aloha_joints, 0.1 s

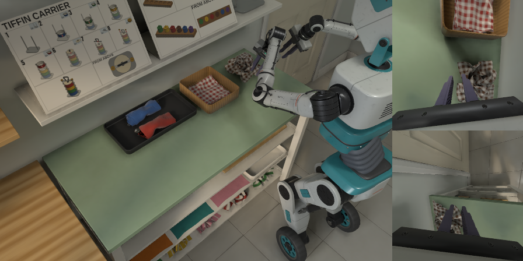R joints 76 26 -71 90 58 -80 -32, 612 -72 885, 47 17 -87, -88 1 -47, 24. L joints 58 9 -43 81 29 -111 -30, 589 114 854, 29 10 -95, 89 33 31, 27. Torso joints 290. Base. Camera -503 1054 1942, 59 -32 -74, -47 -88 0
[1.020, 0.152, -0.744, 1.419, 0.509, -1.934, -0.529, 0.21, 1.318, 0.458, -1.233, 1.575, 1.006, -1.390, -0.556, 0.19, 0.290, 0.000, 0.000, 0.000]

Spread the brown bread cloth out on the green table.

[1.012, 0.162, -0.719, 1.365, 0.521, -1.931, -0.516, 0.23, 1.318, 0.458, -1.233, 1.575, 1.006, -1.390, -0.556, 0.19, 0.290, 0.000, 0.000, 0.000]
